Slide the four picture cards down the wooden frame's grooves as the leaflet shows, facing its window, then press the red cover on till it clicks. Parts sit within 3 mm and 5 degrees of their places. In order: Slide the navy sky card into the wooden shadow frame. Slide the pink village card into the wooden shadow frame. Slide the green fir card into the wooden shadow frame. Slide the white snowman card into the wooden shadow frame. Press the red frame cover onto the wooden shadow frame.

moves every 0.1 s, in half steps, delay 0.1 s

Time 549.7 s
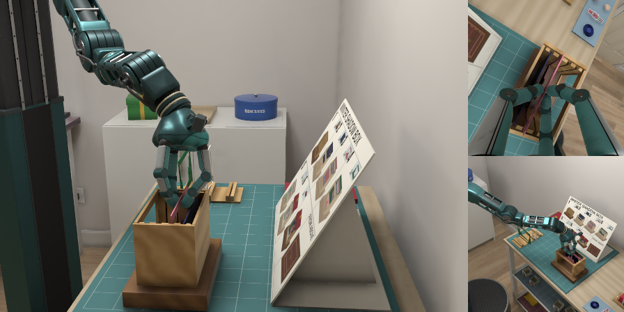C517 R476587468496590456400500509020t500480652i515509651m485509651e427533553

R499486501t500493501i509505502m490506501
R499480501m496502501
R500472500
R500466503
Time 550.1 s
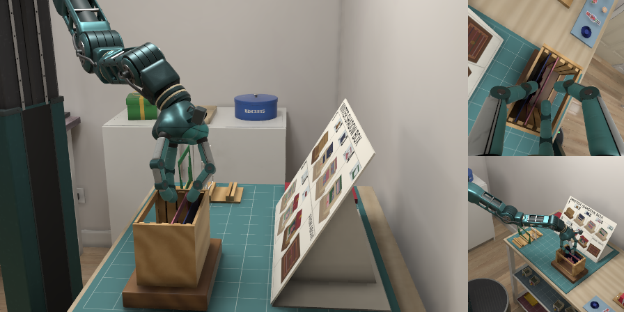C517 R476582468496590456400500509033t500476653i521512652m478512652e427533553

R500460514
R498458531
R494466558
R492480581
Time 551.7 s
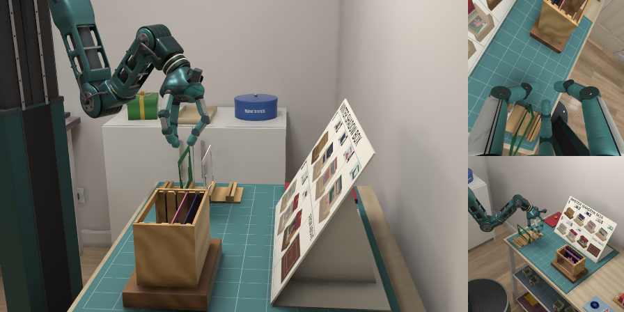C517 R469580544496588453400500509032t500476653i521512652m479512652e412569600

R492520601
R491522599500500500500
R492528592
R492534581
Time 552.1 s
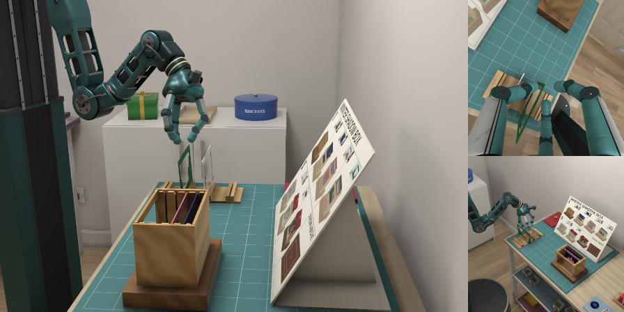C517 R468586565496588453400500509032t500476653i521512652m479512652e403572611

R494536561
R497534538
R498528520
R500518508
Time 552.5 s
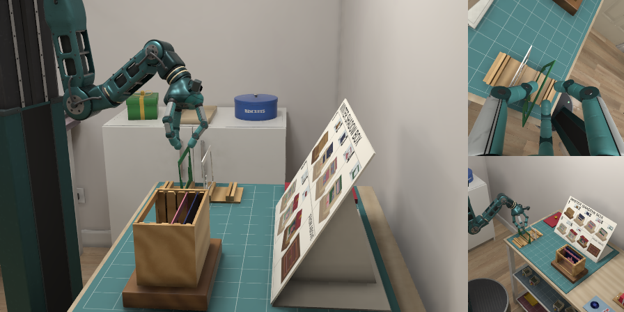C517 R467592572496588453400500509032t500476653i521512652m479512652e396573614

R500510503
hold
hold
hold
R501510499t500506500i496497500m504498500
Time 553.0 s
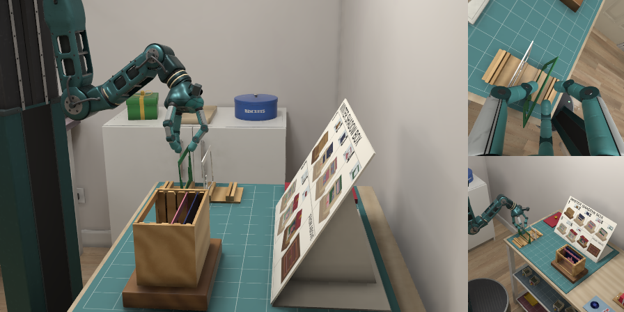C517 R467593572496588453400500509032t500476653i521512652m479512652e395573614

R503520497
R503524497t500506500i495497500m504497500
R503520500t500506500i495497500m505497500
R504512501t500506500i495497500
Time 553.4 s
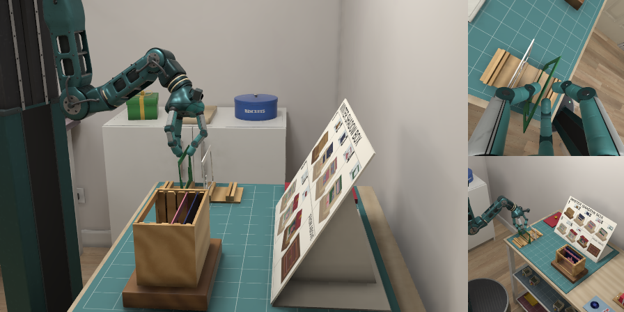C517 R468597572496588453400500509022t500482653i517510653m482510653e394573615

R506504500t500506500i495497500m505497500
R508500500t500506500i495497500m505497500
R510500498t500506500i495497500m505497500
Rt500506500i495497500m505497500
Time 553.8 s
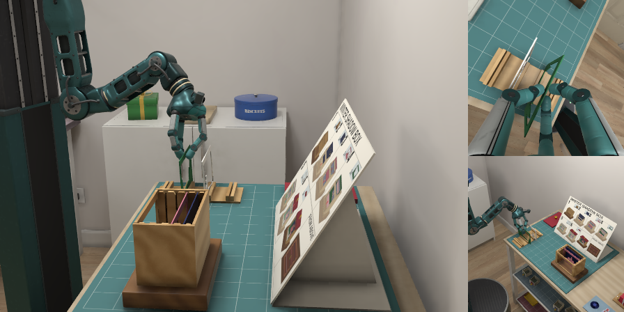C517 R469598572496588453400500509009t500489653i511506653m488507653e395573614

Rt500502499i498499499m501499499
Rt500515491i482490488m518490488
R500500500t500528480i468481471m532481472
R500496500t500536471i461477458m539478460
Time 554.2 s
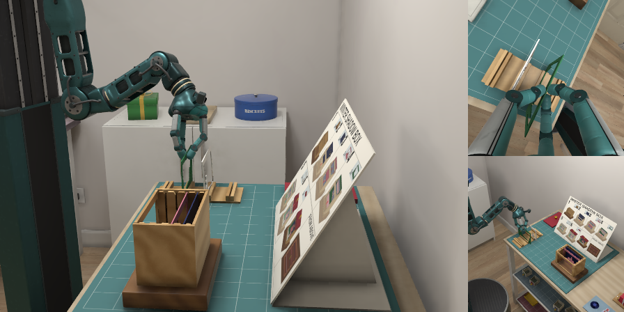C517 R470598572496588453400500509000t500491653i507504651m493504651e395573614

R500488500t500536471i464479462m535480464
R500478500m533480466
R500470500499500501500t500535472i465479463
R500466500i465479463m533480466
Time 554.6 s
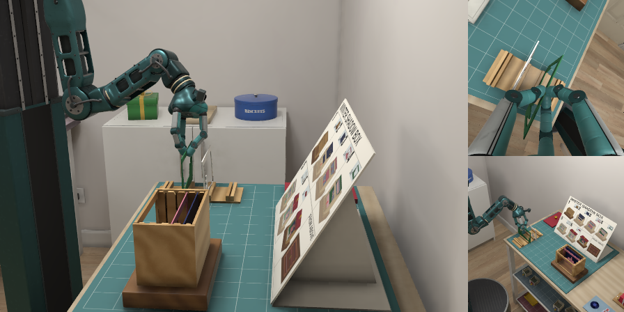C517 R470595572496588453400500509000t500491653i506503651m495503650e397573614

R500466500
R500474500
R500484500t500535471i466478463m532480466
R500492500i466478463m532480467
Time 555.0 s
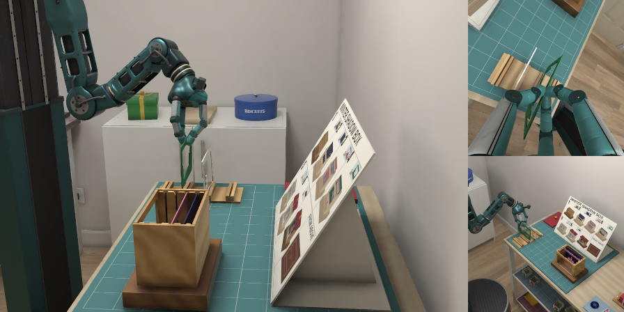C517 R470588572496588453400500509000t500491652i506503650m495503650e400573613

Ri466478463m532480467
Ri466478463m532480467
Ri466478463m532479467
R501496499i466478463m532479467
R500480492i466477463m531479467
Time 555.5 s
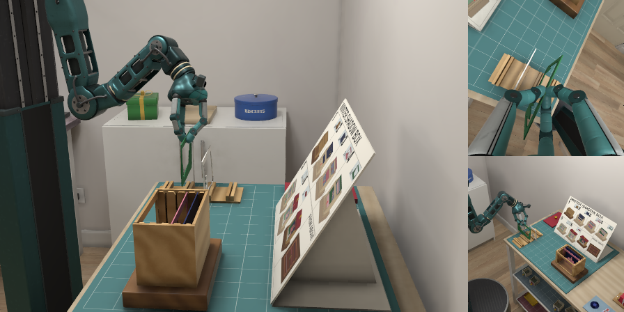C517 R470588572495588453400500509000t500491652i506503650m495503650e401573613

R501464479t500536471i467477463m531479467
R500452456i467477464m531479468
R501446435i467477464m531479468
R502448416499500499500i467477464m531479468
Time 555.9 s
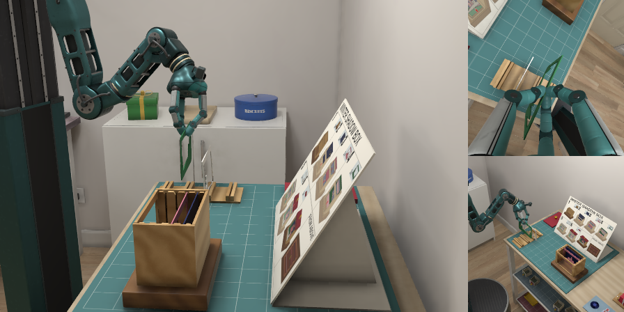C517 R470579565496588453400500509000t500491652i506503650m495503650e409571609

R503454407i467477464m531479468
R502458402497500500500i467477464m531478468
R502460402i467476464m531478468
R502464402499500499500t500536470i467476464m530478468
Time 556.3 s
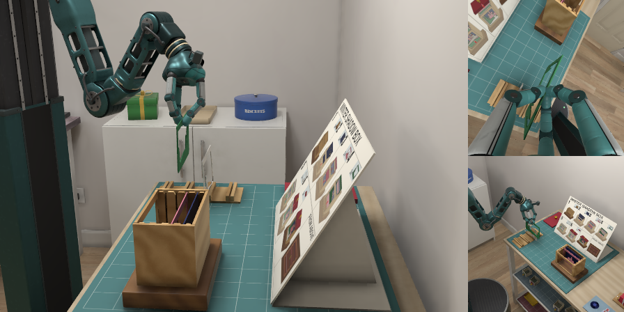C517 R470569545496588452400500509000t500491652i506503650m495503650e418566597

R501464401499500499500i467476464m530478468
R502466400496500499500i468476464m530478469
R502468400i468476464m530478469
R502472400i468476464m530478469
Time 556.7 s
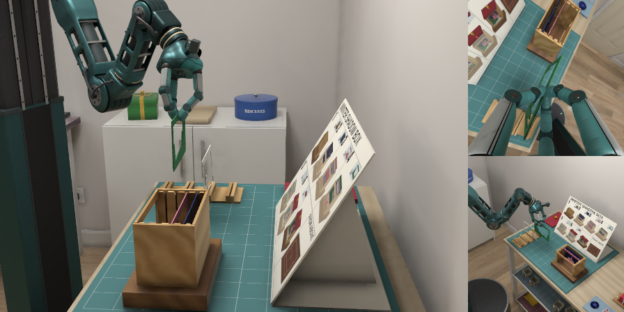C517 R470561520496587451400501509000t500491652i506503650m495503650e423559582

R503474398499500499500i468476464m530478469
R502478397i468476465m529478470
R500484395i468476465m529478470
R500490395499500499500i468476465m529478470
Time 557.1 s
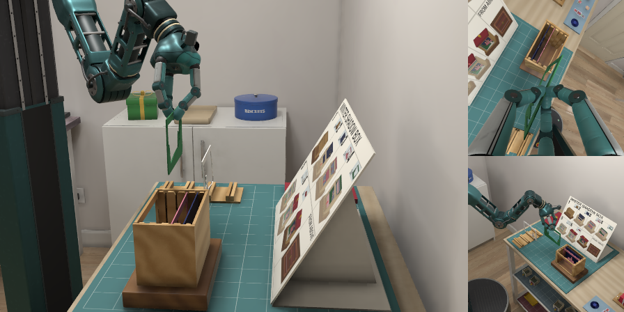C517 R470557497496587451400501509000t500491652i506503650m495503650e425550568

R502496397i468476464m529478470
R502504400498500496500t500537469i468476465m529478470
R502512408i469476465m529478470
R501522429i469475465m528478471
